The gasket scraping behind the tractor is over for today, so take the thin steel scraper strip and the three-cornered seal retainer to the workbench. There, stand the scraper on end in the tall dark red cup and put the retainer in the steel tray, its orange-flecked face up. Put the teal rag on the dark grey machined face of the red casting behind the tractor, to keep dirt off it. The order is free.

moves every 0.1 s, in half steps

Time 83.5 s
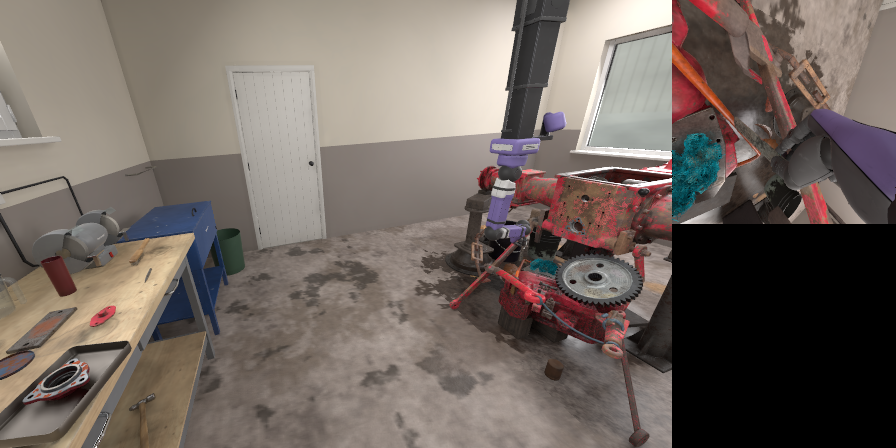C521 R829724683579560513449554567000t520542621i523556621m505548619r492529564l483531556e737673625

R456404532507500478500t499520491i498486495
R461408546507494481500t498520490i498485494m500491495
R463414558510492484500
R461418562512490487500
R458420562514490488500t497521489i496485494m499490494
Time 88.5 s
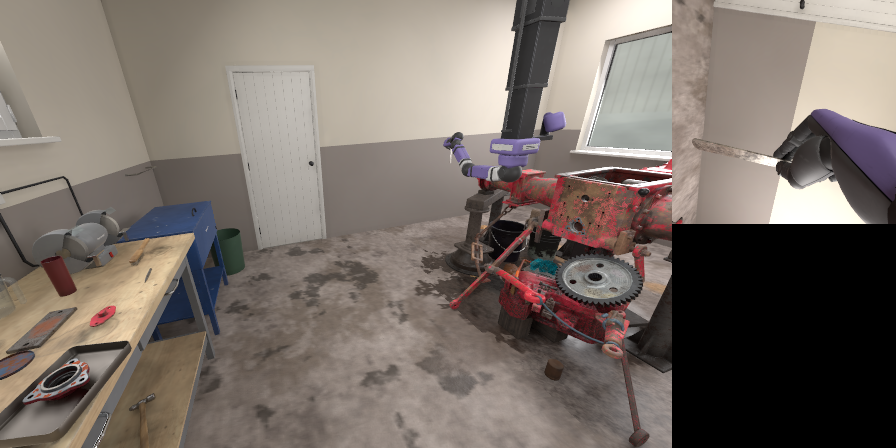C521 R742565832559550563431491572000t510541622i522551620m507553623r492529564l483531556e734592720

B486501513
B479500518
B473500524
Rt513528485m497478486 B468501529
B462503533
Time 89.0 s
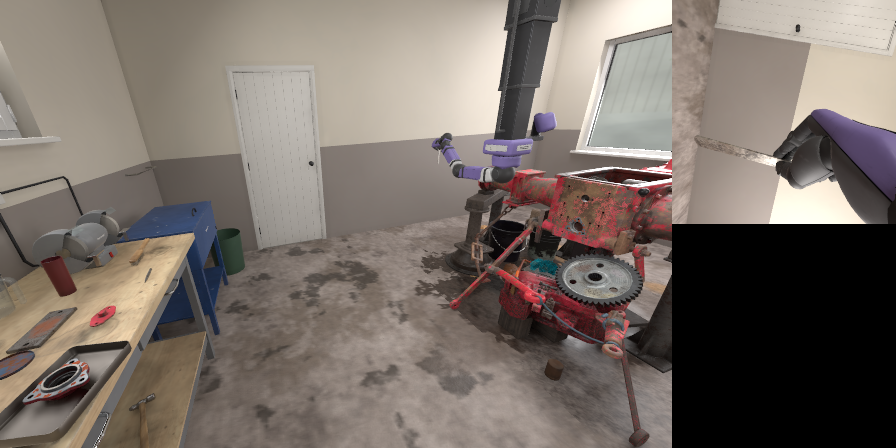C521 R712565827553550568425491565000t510541622i522551620m507553623r492529564l483531556e715592715

Rt514528484 B457504537
B452505541
B447507546
B443510549
B439513552
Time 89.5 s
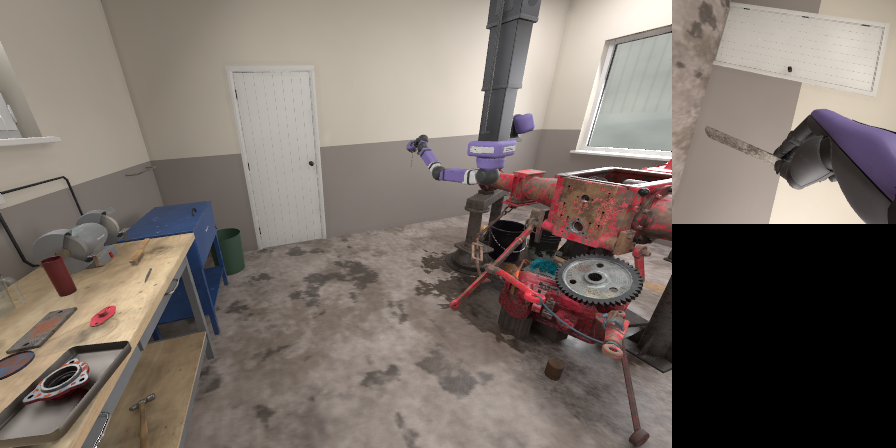C521 R651565813541550576415491552000t513541622i522552620m506552623r492529564l483531556e675592704

B436516554
B434519556
B433523558
Rm498482488 B433526559
Rt504529484i499490496m499486490 B433529559
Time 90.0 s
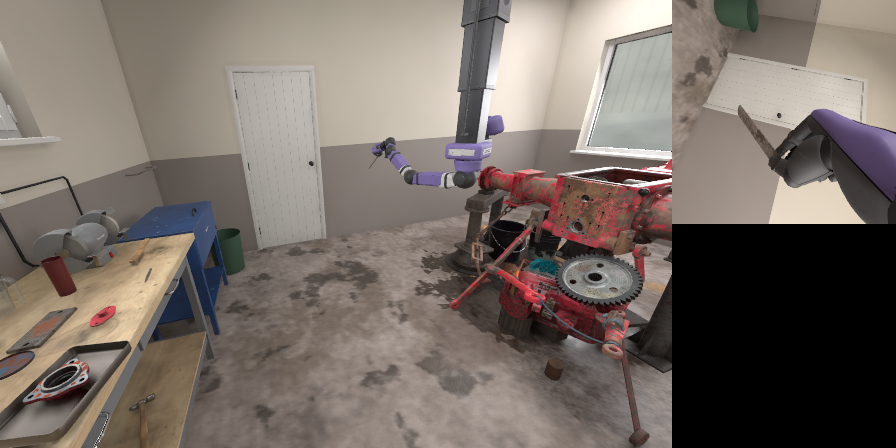C521 R574565787524550583406491533000t524542621i522555621m505542618r492529564l483531556e622592684

Rt500528485i499489496m499492495 B434533559
Rt495526486i498485494m500498499 B436536559
Rt494521488i496480492m500504504 B439537559
Rt499518490i495482494m500500502 B442538557
B447539555
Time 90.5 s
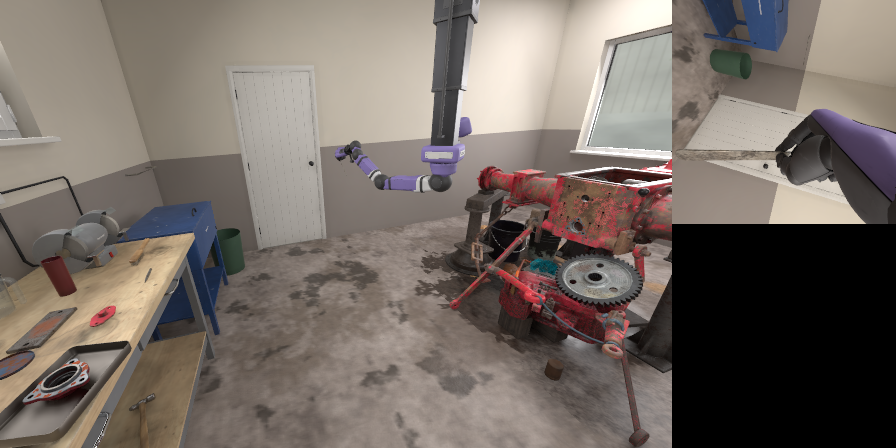C521 R499565751506550586401491512000t516550619i523559622m505537616r492529564l483531556e569592660

Ri499479493m499499500 B451540553
Ri496482493 B456539550
Rt503519490i494484494m500498499 B460538547
Rt500500501i497498499m502512506r500501500l501500503 B465535543
Rt505523487i497485494m500498500 B470533539
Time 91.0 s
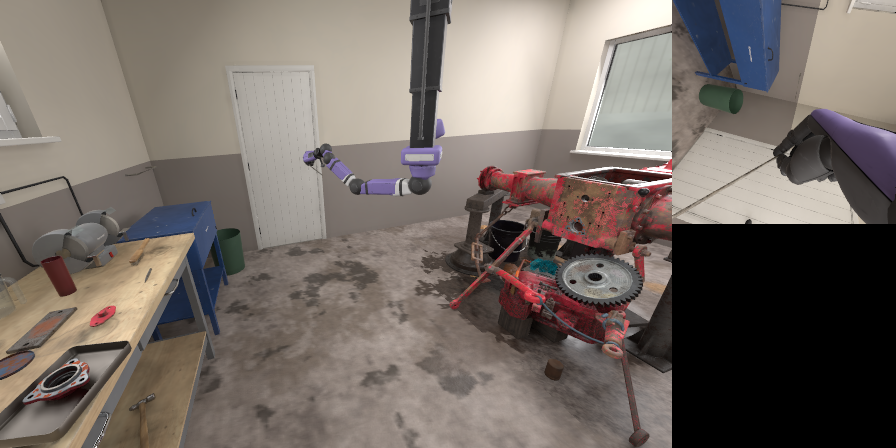C521 R445565716490550586401491494000t515550619i524556622m505538616r492529565l483531557e528592638

B475530535
Ri496481492r499500498l501500500 B479526530
Rt504519490i499483494m500499500r499499498 B483522525
Rt503515492i498485494m500501500 B487518521
Rt500493503i497498500m502512506 B490514516
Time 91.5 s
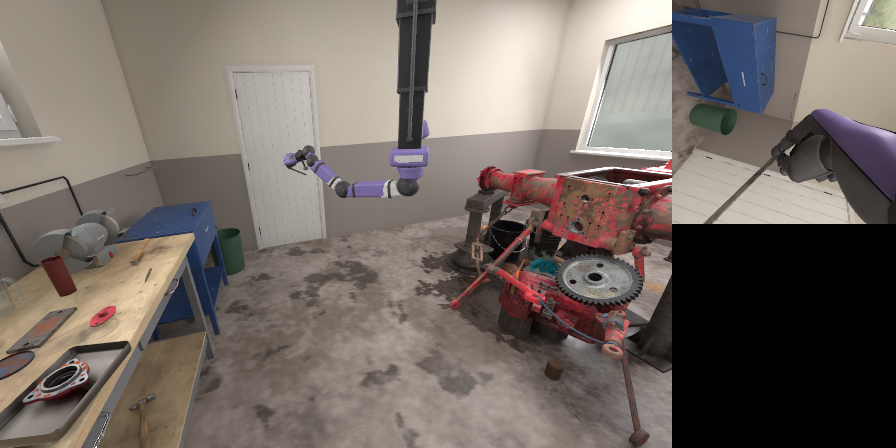C521 R418565696482550585402491484000t515551619i526553621m505538617r492529564l483531557e507592625

Rm501514506r500501504l500500506 B494509510
Rr500501508l500500509
Rt501509496i496489497m500501502r500501506 B498502503
Ri496487496r500500498l501500501 B496506506
Rr500499496l501500496 B493512511
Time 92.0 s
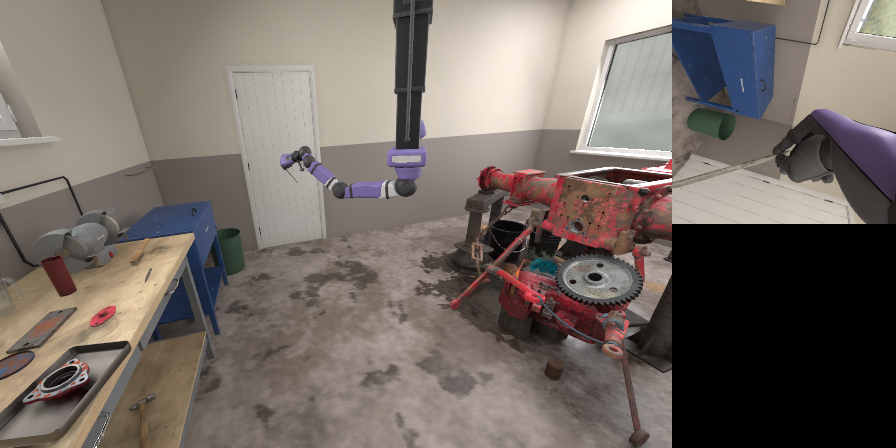C521 R412565691480550584402491481000t516550620i525557622m505539619r492530571l483531563e502592622

B489517517
Rr500499496l501500497 B486522522
Rr500499496l501500497 B483527527
Rt501511494m500501500r500500496 B481532532
Rt501510495 B479538536
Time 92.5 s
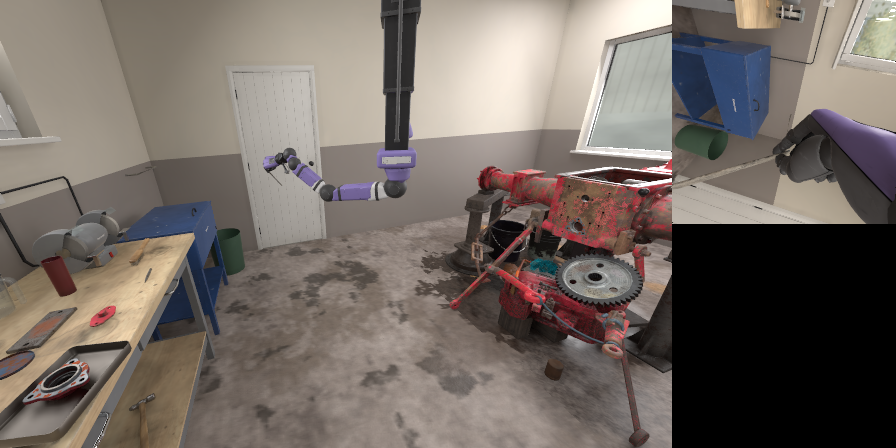C521 R386565669471550582404491472000t515550620i525557622m505539619r492529565l483531557e484592610

Ri497490497m500502501r499500497 B477543540
Rt500510496 B476548544
B476553547
Rt500511495i497489497m500501501 B477557550
Rt501514493i497487496m500499500 B478561552
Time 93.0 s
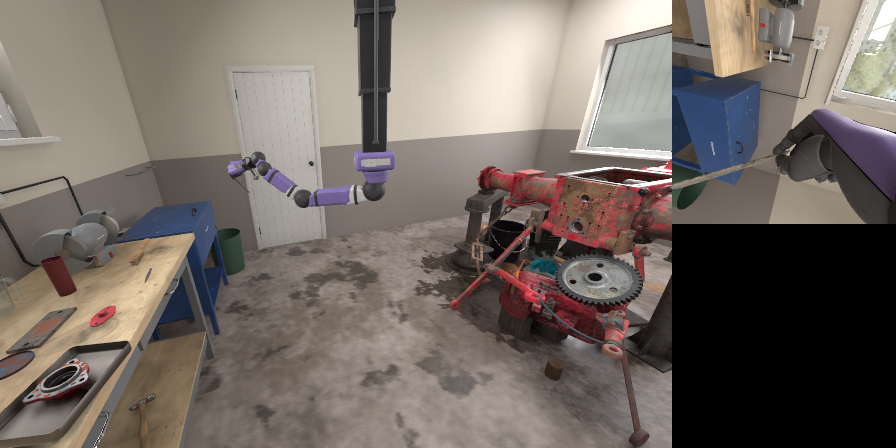C521 R344565627458550576411491456000t515550621i524557622m505539619r492528564l483531557e452592587

R500500500t500511494i498489496m500501500 B479565554
Rt501514493i497487496m500500499 B480568556
Rt500509496i497490497m500502501 B483571558
Rt500512494i496489496m500500501 B486572558
Rt501515492i496487495m500498499 B489572558
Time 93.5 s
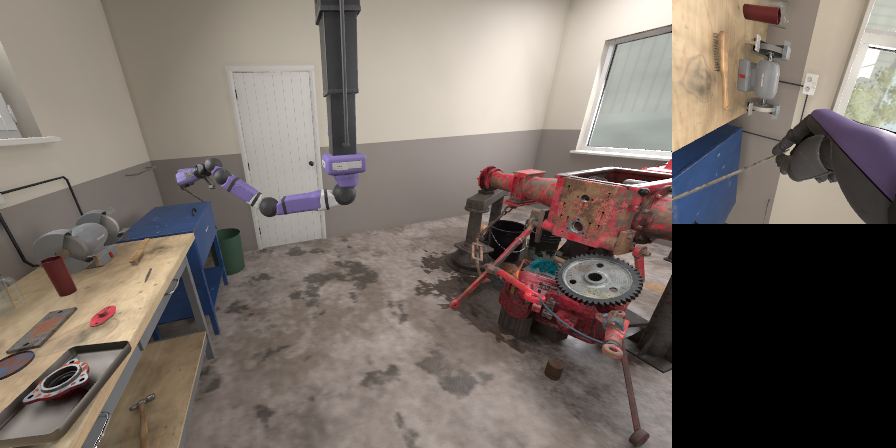C521 R298565574443550565422491438000t515550620i525557622m505539619r492528564l483531557e413592557

Rt501518490i495485495m500497498 B493572558
Rt501514492i496487495m500499499 B496571557
Rt501517491i495485495m500497499 B498569555
Rt502519489i496484494m499496498 B501566553
Rt502517490i496486495m500497498 B505563551
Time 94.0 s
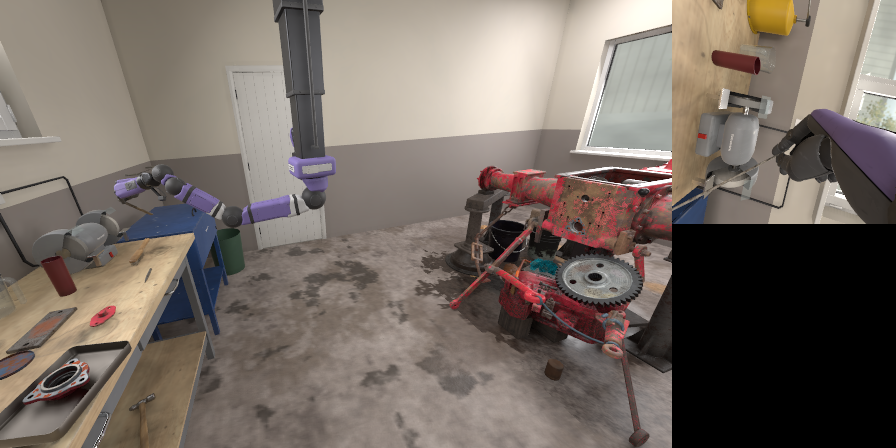C521 R264565521431550552437491423000t515551620i527555621m505539619r492528564l483531557e380592527

Rt502520488i495485494m499496497 B507558549
Rt500493502i497498499m501512504r500501500l501500503 B507554546
Rr500501506l500500507 B508549542
Rr499502509l500501510 B510543538
Rt502514493i495485495m500497500r499501504l500501505 B510537533
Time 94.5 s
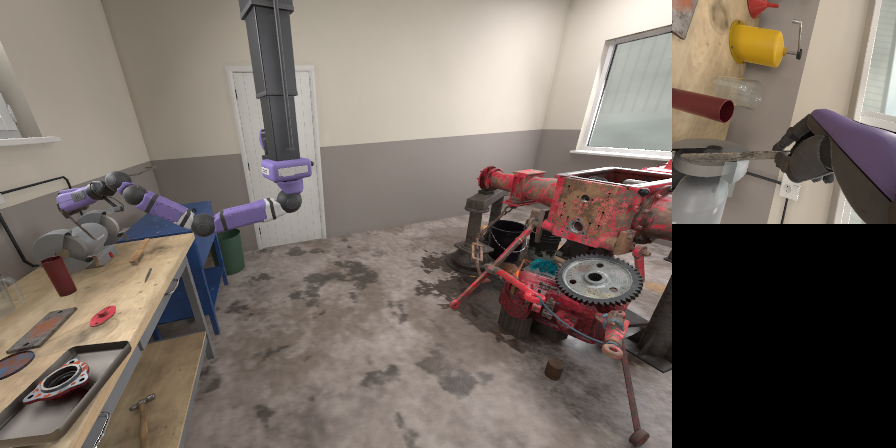C521 R244565482423550540450491414000t517549620i526559622m505542619r492530572l483531564e357592505

Rt500517491i495482494m500495499r500500497l501500499 B509532529
Rt502519490r500499496l501500496 B508527525
Rt502513494i496488496m500499500r500499496l501500496 B507521520
Rt500493502i497498499m501511504r500499496 B505515514
Rt500493502r500501501l501500504 B503509509
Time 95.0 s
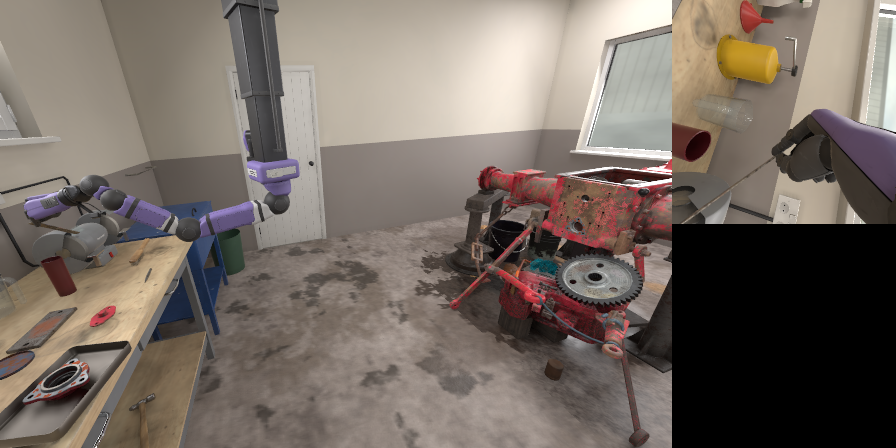C521 R238565463420550534457491410000t516550620i526556622m505542619r492529568l483531560e347592494

Rr500501505l500501507 B502504504
Rt500510496i496488496m500498500r500501501l500500504
Rt500515493i496485495m500496499r500499496l501500498
Rt501517492m500495498r500499496
Rr500499496l501500496
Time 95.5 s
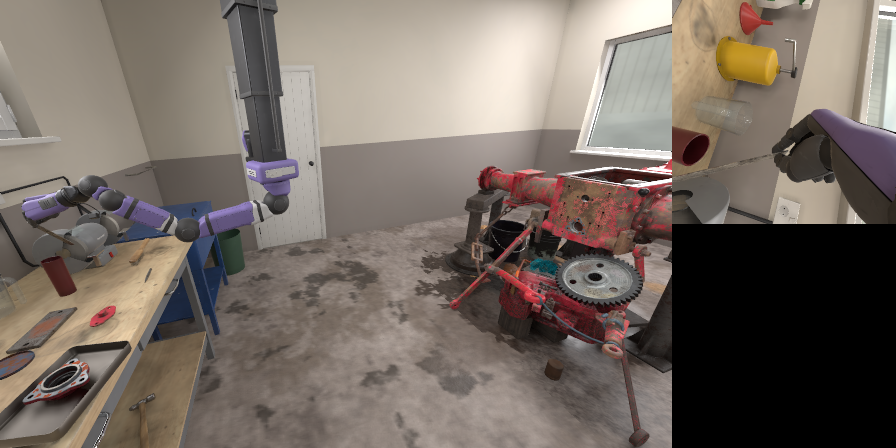C521 R237565463420550533457491410000t516550621i526557622m505541619r492529569l483531561e346592493

Rt500513494i495488496m500498499r500499496l501500497
Rt501510495m501500500r500500496l501500497
Rr500500496
Rt500509496l500500499
hold
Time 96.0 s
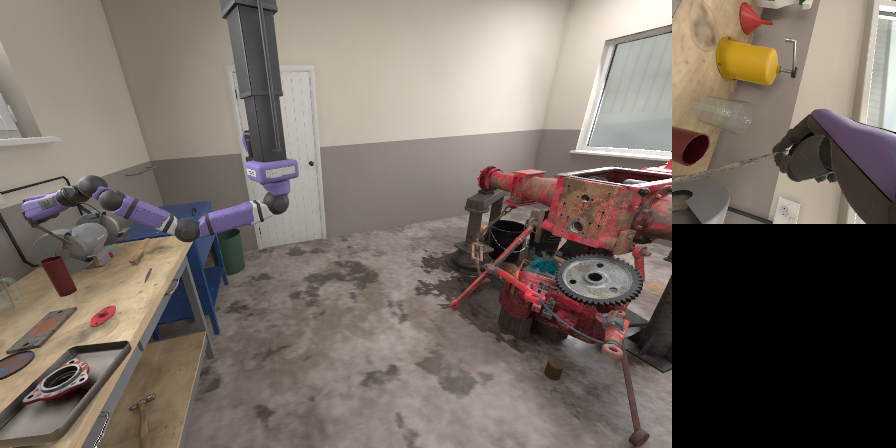C521 R237565463420550533457491410000t517550620i525558622m506541619r492528564l483531557e346592493

hold
R496500501496502501500
R490500503490506503500
R484502506482510507500
R478502505477514509500
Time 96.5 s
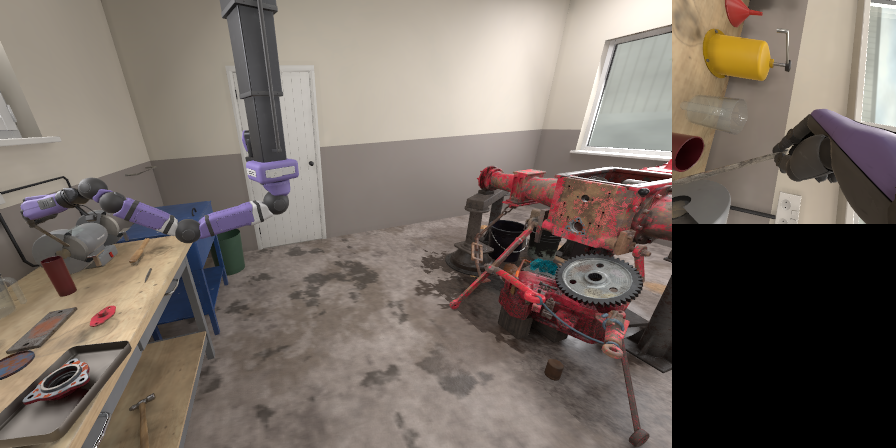C521 R235565463421551533452481414000t517550621i525558622m506541619r492528564l483531557e346593494

R474504506475516511500
R472504508472518511500
R471504509471518512500
R471504509471518512500t499512494i496486495m500499499
R477506507473518512500t499515492i496484494m499497498
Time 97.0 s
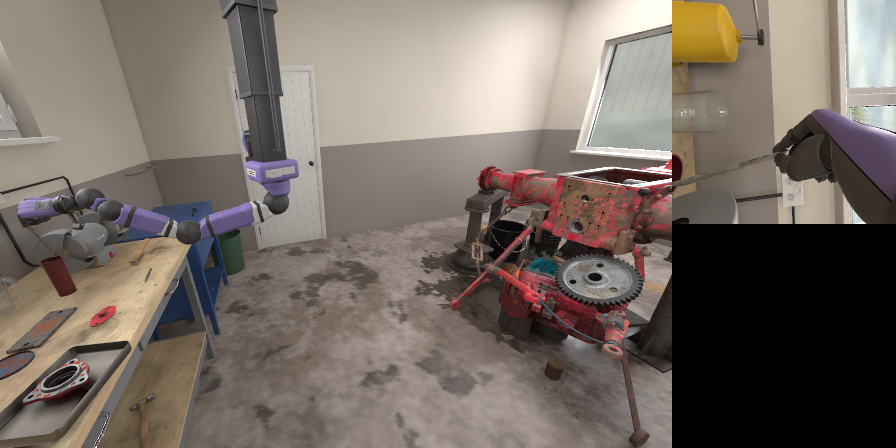C521 R227566465421553532442456432000t517550621i525558622m505540619r492528564l483531557e346595494

R483508504475516511500t500517491i495483494m499496498
R490528503t501520488i494482493m499495497
R495548504494504502500t502522487i494482493m499494497
R501560504t504523486i496480492m499494496
R504562502501500502500t504523486
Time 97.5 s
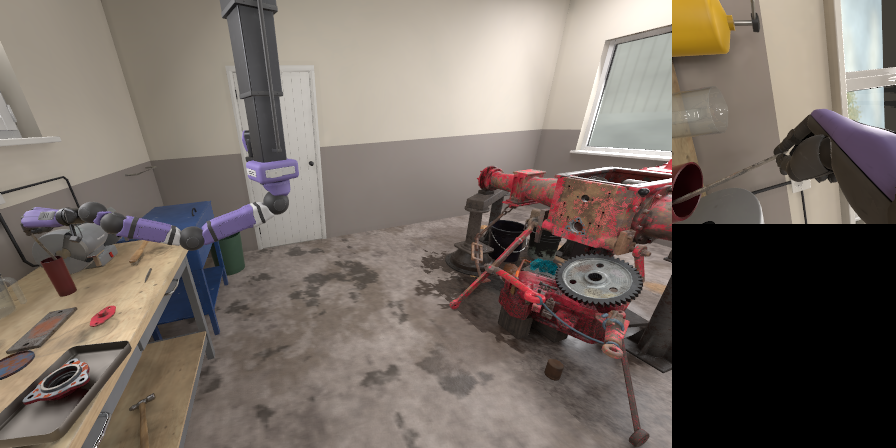C521 R225577466421553532440447440000t515551620i522557622m505539618r492528564l483531557e347602494

R505562503
R505562503
R504560502
R504560502
R504550502
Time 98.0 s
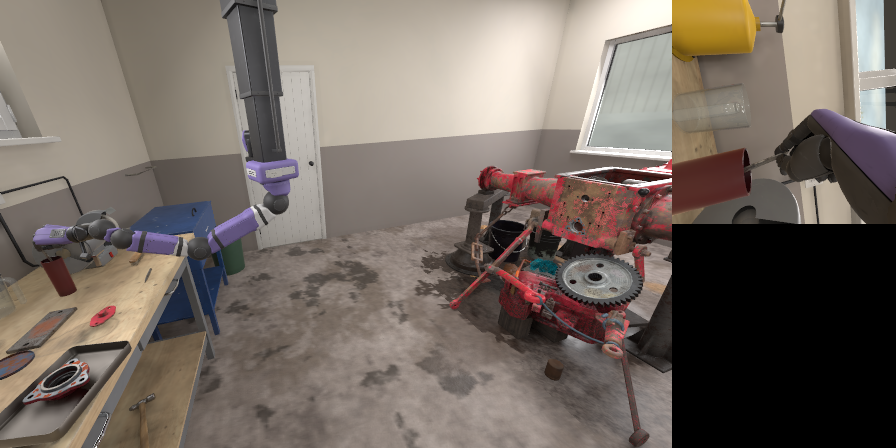C521 R227593467421552532440447439000t514550620i522558622m505538618r492528564l483531557e351614496

R504538502
R504528502
R504524502
R501514502
hold
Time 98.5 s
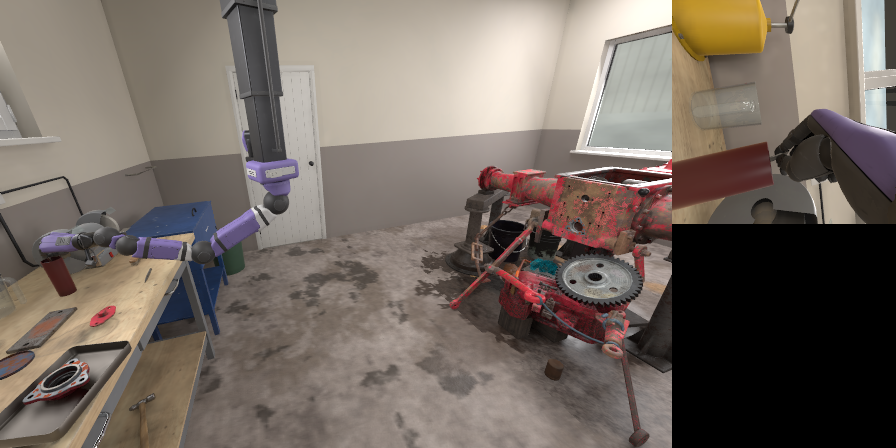C521 R227600467421552532440447439000t514550620i522558622m505538618r492528564l483531557e353620498

R500500500
Rt503523487
Rt502519490i499482494m499496498
Rt501507496i500494498m500499499
Rt500499500i499501500m500501500r500500501
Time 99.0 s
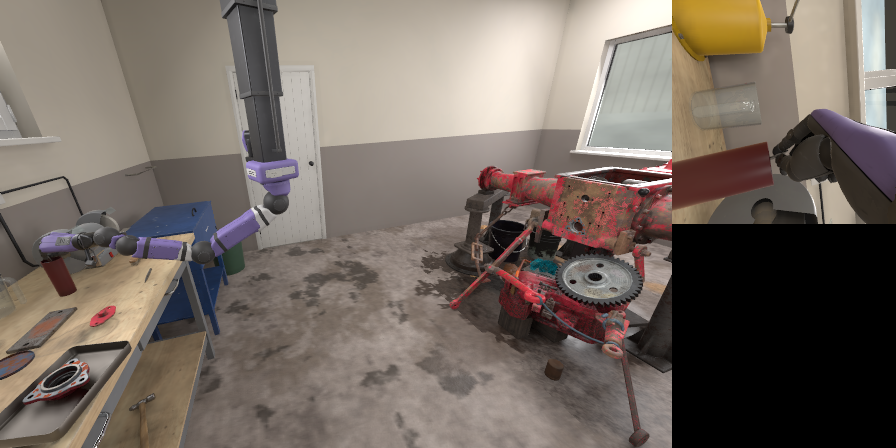C521 R228600467421552532440447439000t515550621i524557622m505538618r492528564l483531557e353620498

Rt499498500i497503501m500502500r500500501
Rt499497500i499503500m500504500r500500499
Rt498496500i499503500m500505501r500500499
Rt498486501i500512501m500515503r500500503l500500502
Rt498485502i500514500m500520505r499502509l500500508
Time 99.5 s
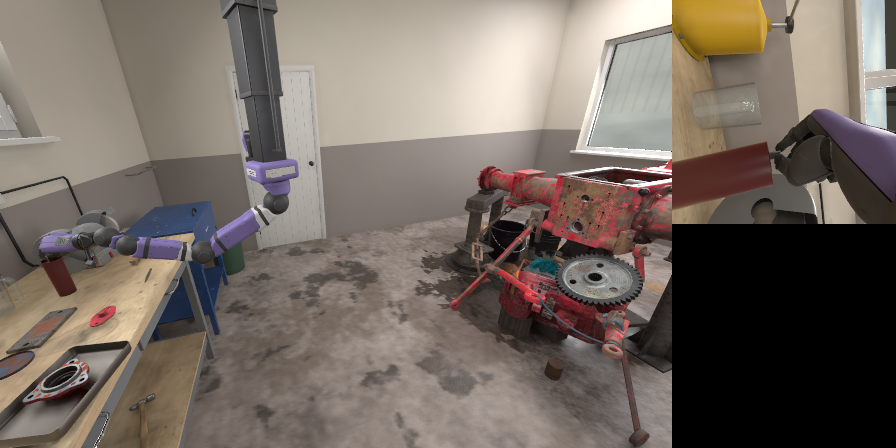C521 R228600467421552532440447439000t517544620i522568623m505546618r493528566l483531558e353620498

Rt498486502i501508499m501519505l500500506
Rt499492501i501498499m501512503r499501505l500501509
Ri501493500r500501503
Ri500492500r500501503l500501505
Ri500493500r500501503l500502504
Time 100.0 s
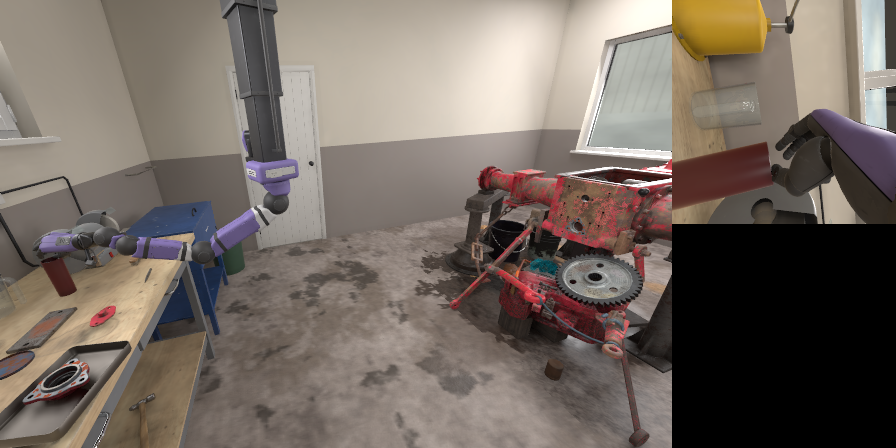C521 R228600467421552532440447439017t515533622i523566623m506563623r492531576l482531568e353620498

Rl500501502
Rl500501502
hold
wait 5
R504486502
R508470504
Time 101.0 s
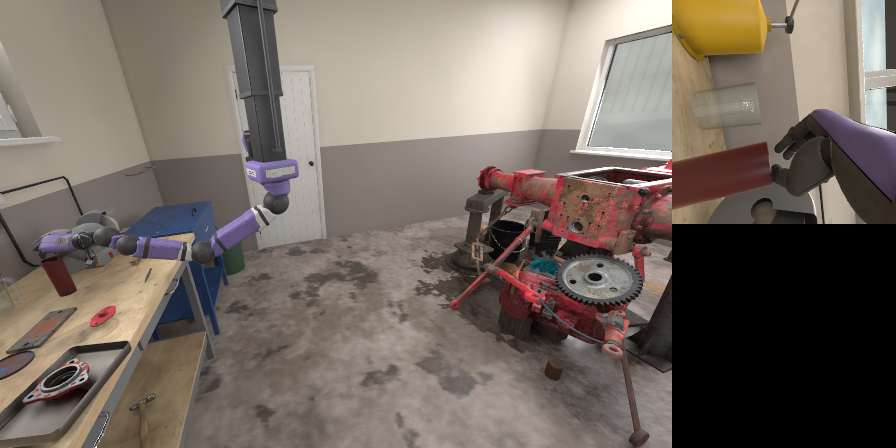C521 R228599467421552532440447439016t515532622i523563623m506563623r492531578l482532570e353620498

R515456505
R525452508
R541450515500502500500
R554450520502502499500
R559456520
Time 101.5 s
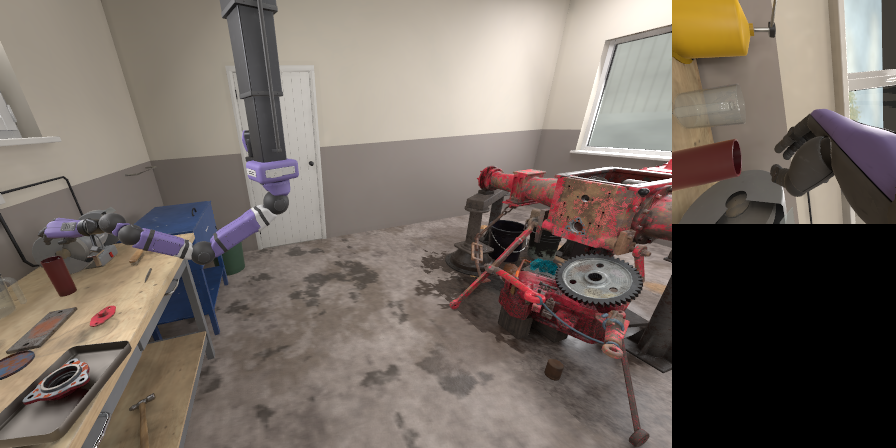C521 R237586471421552533440448440016t515532622i523563623m506563623r492531578l482532570e354620496

R555462516
R543474511499500498500
R529484507
R514494504500498500500
hold
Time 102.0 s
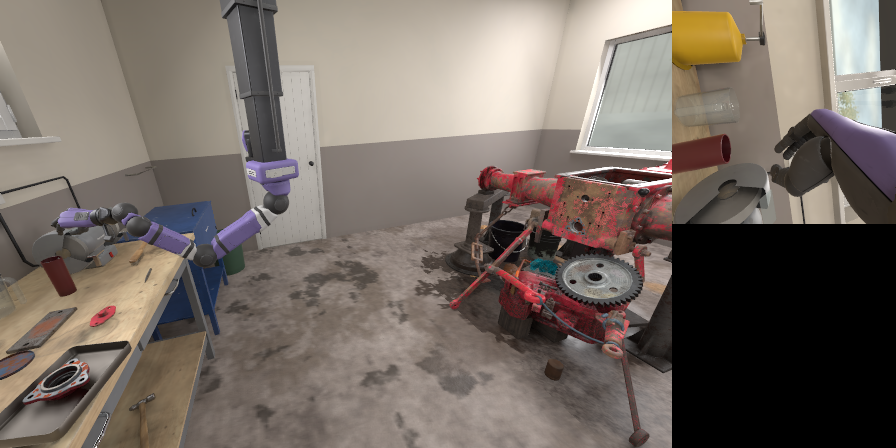C521 R247580474421552532441447439016t515532622i523563623m506563623r492531578l482532570e356622494

hold
hold
hold
hold
hold
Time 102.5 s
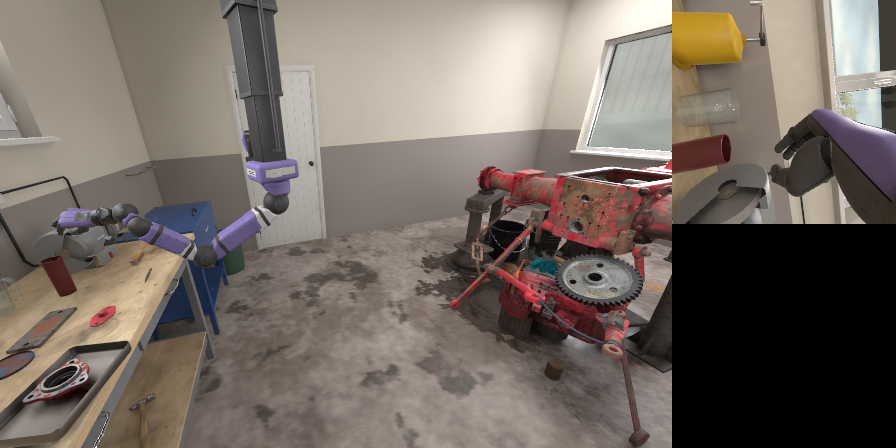C521 R247580474421552532441448439016t515532622i523563623m506563623r492531578l482532570e356622494

hold
hold
hold
hold
hold
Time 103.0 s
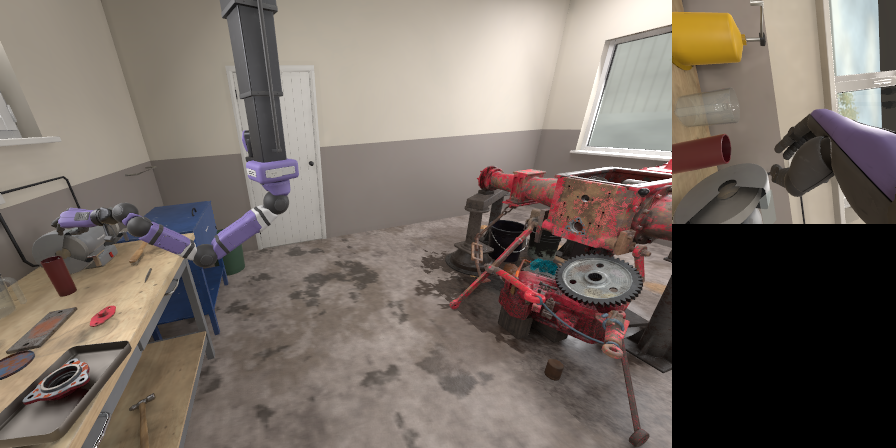C521 R246580474421552532441448439016t515532622i523563623m506563623r492531578l482532570e356622494

done
